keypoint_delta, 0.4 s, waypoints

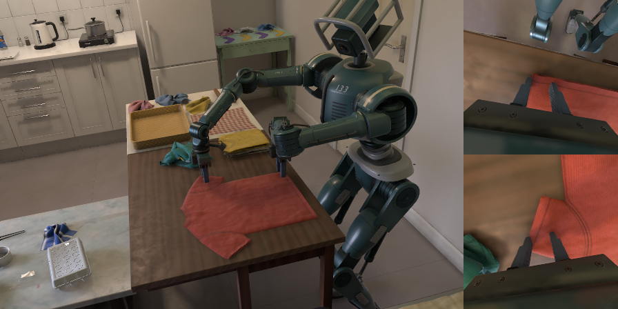R -182 862 1411, 0 100 -1, 24 -1 -97, 36. L 128 862 1409, -1 100 0, 23 0 -97, 36. Base. Camera 1656, -4 48 88, 100 9 0

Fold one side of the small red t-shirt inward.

R499503498505500486499500512 L500503496499500512504500491 B500500500
